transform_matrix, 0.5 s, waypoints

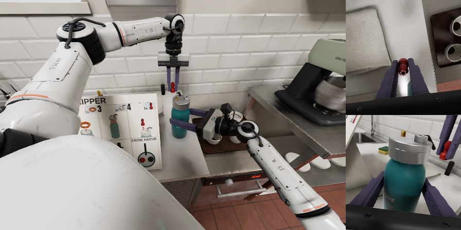R 434 303 1020, -15 97 -21, 99 16 -1, 78. L 530 426 1066, 0 2 -100, 69 -72 -2, 22. Base. Head 43 41. Camera 132 57 1366, 55 51 -66, 68 -73 0
right matrix: -0.028 0.988 -0.154 0.434 0.210 0.157 0.965 0.303 0.977 -0.005 -0.212 1.020; gripper: 0.078
left matrix: 0.719 0.695 -0.002 0.530 0.694 -0.719 0.024 0.426 0.015 -0.019 -1.000 1.066; gripper: 0.022
base: 0.000 0.000 0.000
head: 0.745 0.723

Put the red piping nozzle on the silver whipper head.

right matrix: -0.025 0.988 -0.153 0.434 0.209 0.155 0.966 0.303 0.978 -0.007 -0.210 1.020; gripper: 0.067
left matrix: -0.055 0.998 -0.037 0.456 0.998 0.056 0.033 0.348 0.035 -0.035 -0.999 1.153; gripper: 0.012
